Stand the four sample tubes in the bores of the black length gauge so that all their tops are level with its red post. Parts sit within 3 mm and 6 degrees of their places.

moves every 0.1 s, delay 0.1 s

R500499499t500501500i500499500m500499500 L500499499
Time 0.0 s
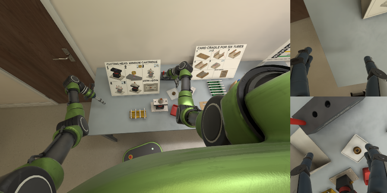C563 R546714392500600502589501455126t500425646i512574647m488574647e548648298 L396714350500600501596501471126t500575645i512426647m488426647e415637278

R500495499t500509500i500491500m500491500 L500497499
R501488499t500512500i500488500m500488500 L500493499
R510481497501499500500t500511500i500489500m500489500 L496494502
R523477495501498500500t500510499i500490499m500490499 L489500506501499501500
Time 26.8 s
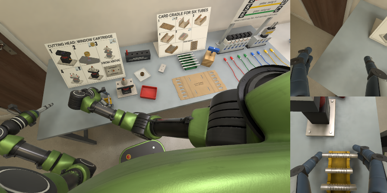C563 R444678336549587512534494406080t500451645i512544647m488552646e503638282 L355656306460577550577498564126t500575645i512426647m488426647e434652235

Rt500495500i500506500m500504500
Rt500493500i500509500m500505500
Rt500495500m500502500
Rm500499500
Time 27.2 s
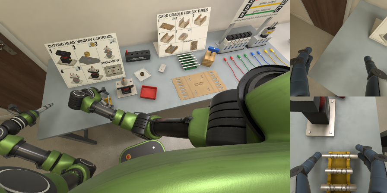C563 R444678336549587512534494406092t500445645i512552647m488557646e503638282 L355656306460577550577498564126t500575645i512426647m488426647e434652235

Rm500499500
Rm500499500
R501498500
hold
R501495500
R501492499
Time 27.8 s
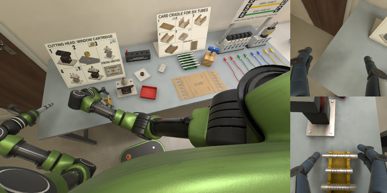C563 R444677336549587512534494406095t500444645i512555647m488556646e503637282 L355656306460577550577498564126t500575645i512426647m488426647e434652235

R501486499
R501482499
R501482500
R501485499
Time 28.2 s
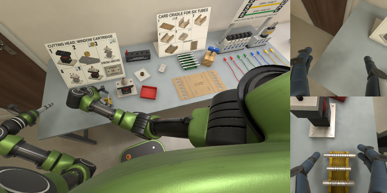C563 R444673336548587512534494406095t500443645i512555647m488556646e503637282 L355656306460577550577498564126t500575645i512426647m488426647e434652235

R501490500
hold
hold
hold
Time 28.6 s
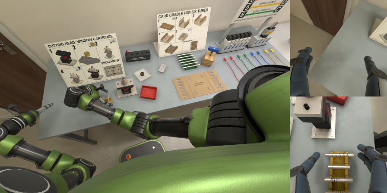C563 R443670336548587512534494406095t500443645i512555647m488556646e502637283 L355656306460577550577498564126t500575645i512426647m488426647e434652235

hold
R502493498502500501500t500509500i500493500m500491500
R502487497506500503500t500512500i500489500m500487500
R503483494514501508500t500512500i500489500m500487500
R505482493521501515500t500512500i500489500m500488500
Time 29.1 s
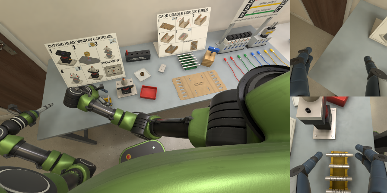C563 R444668335547587515534498406078t500452645i512548647m488547646e503637282 L355656306460577550577498564126t500575645i512426647m488426647e434652235

R506484491526503522500t500512500i500489500m500488500
R507485492528505528500t500512500i500488500m500488500
R506487492526508533500t500512500i500488500m500488500
R506488493522510536500t500512500i500488500m500488500
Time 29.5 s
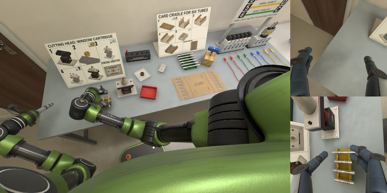C563 R445663333525588539526533409052t500466646i512535647m488534646e513644275 L355656306460577550577498564126t500575645i512426647m488426647e434652235

R506489493517512539500t500512500i500487500m500488500
R507489493512514540500t500512500i500487500m500488500
R507489493508516541500t500503499i500497499m500498500
R507489493504517540500t500511496i500491497m500492498
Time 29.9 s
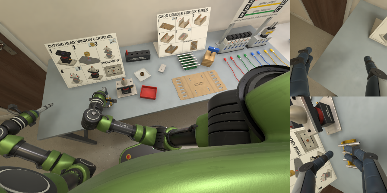C563 R445659332493583555493554416024t500480646i512521647m488520647e527650270 L355656306460577550577498564126t500575645i512426647m488426647e434652235

R507490493500517540500t500502499i500498499m500499499
R507490494497518540500t500511497i500491498m500491498
R508491494494519540500t500515494i500486496m500487496
R508492494492520539500t500498501i500501501m500501501
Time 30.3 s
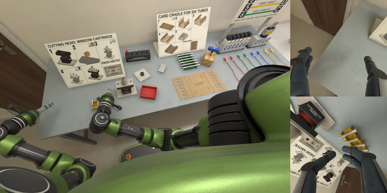C563 R447656330467574559454542422011t500487643i512515645m488515645e535652267 L355656306460577550577498564126t500575645i512426647m488426647e433652235

R510494494489520538500t500504499i500496499m500496499
R511495494487520537500t500489505i500507503m500507503
R512498495485521536500m500504502
R512501496483521535500
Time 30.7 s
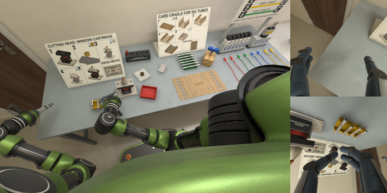C563 R449654328450563560426505433008t500488643i512513645m488513645e541652266 L355656306460577550577498564126t500575645i512426647m488426647e433652235

R511504498482522534500
R511506499481522533500
R510507499480522533500
R508508499479522532500
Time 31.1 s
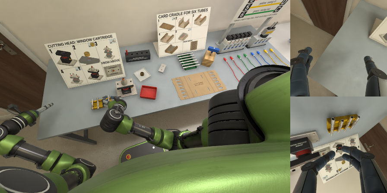C563 R452655327442554562418462457016t500483645i512516646m488516647e546653266 L355656306460577550577498564126t500575645i512426647m488426647e433652235

R507509499478523531500
R505510499478524530500
R503510499478525529500
R500509499478525529500
